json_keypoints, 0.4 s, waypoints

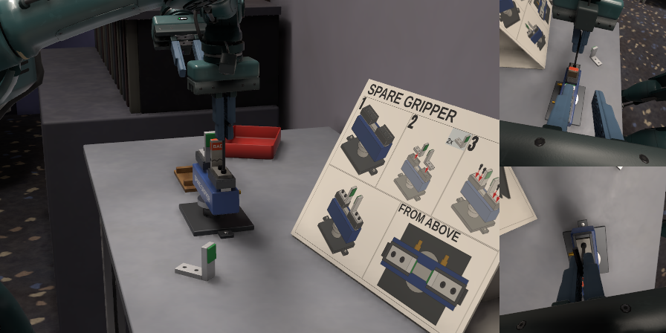R 453 7 187, 1 0 -100, -100 -7 -1, 5. L 435 173 264, 0 -81 -58, -100 0 -1, 26. Base. Camera 144 -1206 541, 27 91 -31, 96 -28 0
{"right": {"points": [452.1, 6.7, 306.7, 465.3, 7.9, 186.8, 440.6, 6.2, 186.6]}, "left": {"points": [434.9, 271.2, 333.8, 411.9, 173.6, 264.1, 457.6, 173.3, 264.3]}, "base": [0.0, 0.0, 0.000]}

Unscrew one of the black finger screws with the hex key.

{"right": {"points": [453.9, 6.9, 305.7, 460.2, 14.9, 185.7, 448.9, -1.6, 185.7]}, "left": {"points": [435.2, 270.9, 333.5, 412.2, 173.3, 263.8, 457.9, 173.1, 264.0]}}
